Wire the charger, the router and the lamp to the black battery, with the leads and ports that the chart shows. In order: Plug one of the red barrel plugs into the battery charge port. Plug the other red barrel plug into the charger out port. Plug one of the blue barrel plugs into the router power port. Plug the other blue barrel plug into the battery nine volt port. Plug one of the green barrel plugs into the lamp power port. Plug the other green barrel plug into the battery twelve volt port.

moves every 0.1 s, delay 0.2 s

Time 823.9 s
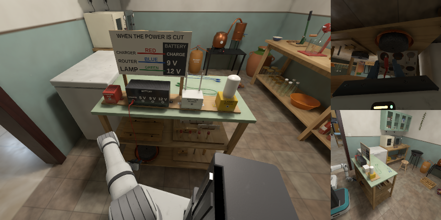C539 R439770397530559575405517525037e422641354 E425540

hold
hold
hold
hold
hold
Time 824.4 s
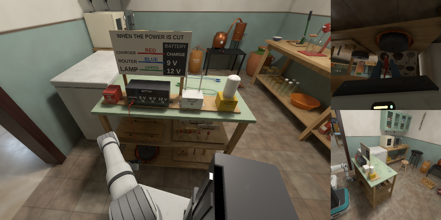C539 R439770397530559575405517525015e422641354 E425540

hold
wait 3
R499489494499503502500
R499477489499506504500
R498465485499510506500
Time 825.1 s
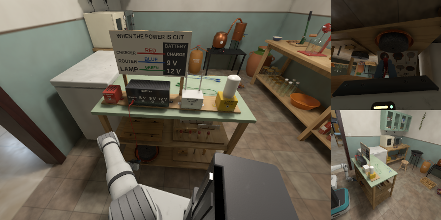C539 R439769397530560574405517525011e421639354 E425540

R498458482499513508500
R496453481501515509500
R496451482502516509500
R496451485502516510500
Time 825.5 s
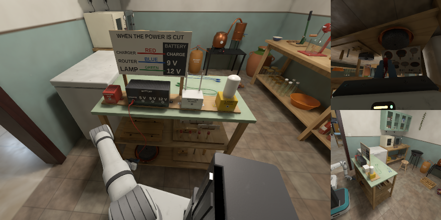C539 R439753390535564569409508540011e414620353 E425540

R496453487503515510500
R495455489505515510500
R495456490505515510500
R495457491505514511500
